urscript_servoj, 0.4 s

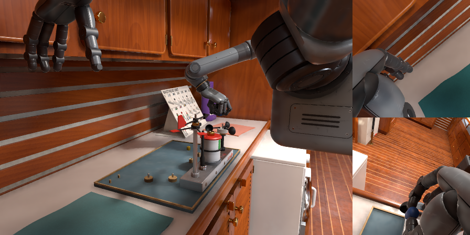R joints 86 86 -95 108 115 -106 -133, 424 -405 180, -1 -25 -97, -99 11 -1, 4, tips 16 31 107, 25 58 109, 6 44 64, -13 41 57. L joints 61 138 -39 141 114 -54 35, 428 334 398, 0 0 -100, -100 0 0, 96, tips 17 13 122, 29 -106 123, 6 -107 125, -18 -107 121. Torso joints 763. Base. Camera 48 630 390, 49 -85 -20, -87 -50 -1
servoj([1.4961, 1.4982, -1.6658, 1.8788, 2.0057, -1.8578, -2.3222]) # right
rq_move(244) # right
set_thumb([0.016, 0.031, 0.107]) # right
set_index([0.025, 0.058, 0.109]) # right
set_middle([0.006, 0.044, 0.064]) # right
set_ring([-0.013, 0.041, 0.057]) # right
servoj([1.0626, 2.4147, -0.6768, 2.4604, 1.9939, -0.9365, 0.6072]) # left
rq_move(0) # left
set_thumb([0.017, 0.013, 0.122]) # left
set_index([0.029, -0.106, 0.123]) # left
set_middle([0.006, -0.107, 0.125]) # left
set_ring([-0.018, -0.107, 0.121]) # left
set_torso([0.763])
set_base([0.000, 0.000, 0.0000])

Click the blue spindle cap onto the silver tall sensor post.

servoj([1.6083, 1.5000, -1.6083, 2.0352, 2.2964, -1.7896, -1.8770]) # right
rq_move(255) # right
set_thumb([0.018, 0.040, 0.104]) # right
set_index([0.024, 0.050, 0.104]) # right
set_middle([0.006, 0.045, 0.063]) # right
servoj([1.0626, 2.4139, -0.6745, 2.4605, 1.9933, -0.9378, 0.6091]) # left
set_base([0.000, 0.000, -0.0003])
